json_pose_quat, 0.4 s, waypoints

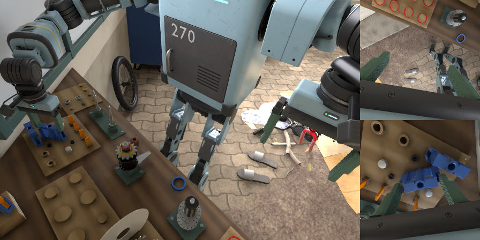R 487 -284 891, 0 0 -100, 49 -87 0, 71. L 307 380 1149, 0 0 -100, 0 -100 0, 110. Base. Camera 626 336 1427, -60 -40 -69, -62 78 8
{"right": {"position": [0.487, -0.284, 0.891], "rotation": [0.000, 0.967, 0.256, 0.002], "gripper": 0.071}, "left": {"position": [0.307, 0.380, 1.149], "rotation": [0.000, -1.000, -0.001, 0.000], "gripper": 0.110}, "base": [0.000, 0.000, 0.000]}

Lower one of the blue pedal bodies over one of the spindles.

{"right": {"position": [0.488, -0.284, 0.891], "rotation": [0.000, 0.966, 0.259, 0.004], "gripper": 0.031}}
